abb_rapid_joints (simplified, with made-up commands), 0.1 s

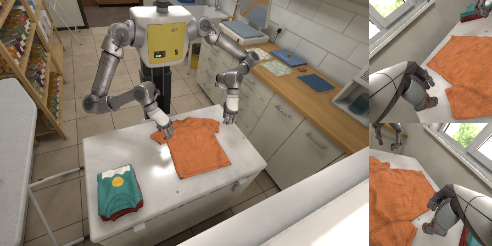R joints 20 37 -32 136 28 -89 32, 523 -161 123, 3 1 -100, 89 45 3, 40, tips 14 22 134, 25 78 136, 7 79 136, -11 80 132. L joints 32 59 -49 132 34 -71 51, 546 202 112, 0 0 -100, -92 39 0, 28, tips 15 -29 134, 25 -73 135, 7 -74 135, -11 -74 131. Torso joints 785. Base. Camera 1050 -355 829, -58 33 -74, 41 91 9
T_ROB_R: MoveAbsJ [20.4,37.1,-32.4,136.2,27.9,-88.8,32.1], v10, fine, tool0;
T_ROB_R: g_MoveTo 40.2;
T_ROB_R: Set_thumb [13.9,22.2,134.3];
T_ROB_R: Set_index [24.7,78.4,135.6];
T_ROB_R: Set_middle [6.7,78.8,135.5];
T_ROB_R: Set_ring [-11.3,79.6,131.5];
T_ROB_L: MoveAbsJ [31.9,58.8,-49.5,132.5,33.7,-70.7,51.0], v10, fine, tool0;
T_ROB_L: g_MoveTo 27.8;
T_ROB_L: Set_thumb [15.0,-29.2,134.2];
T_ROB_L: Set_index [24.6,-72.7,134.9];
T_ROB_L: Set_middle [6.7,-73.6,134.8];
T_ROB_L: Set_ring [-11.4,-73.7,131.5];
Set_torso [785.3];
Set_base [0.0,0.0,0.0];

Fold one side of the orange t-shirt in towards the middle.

T_ROB_R: MoveAbsJ [22.4,35.7,-34.7,135.7,28.7,-88.6,30.8], v150, fine, tool0;
T_ROB_R: g_MoveTo 35.6;
T_ROB_R: Set_thumb [14.9,25.2,134.3];
T_ROB_R: Set_index [24.7,75.4,135.6];
T_ROB_R: Set_middle [6.7,74.8,135.5];
T_ROB_R: Set_ring [-11.3,75.6,131.5];
T_ROB_L: MoveAbsJ [35.4,58.5,-50.2,127.2,39.9,-64.3,41.8], v300, fine, tool0;
T_ROB_L: g_MoveTo 14.9;
T_ROB_L: Set_thumb [15.0,-28.1,134.2];
T_ROB_L: Set_index [24.6,-72.7,135.9];
T_ROB_L: Set_middle [6.7,-72.6,135.8];
T_ROB_L: Set_ring [-11.4,-73.0,131.5];
Set_base [0.2,0.0,0.0];
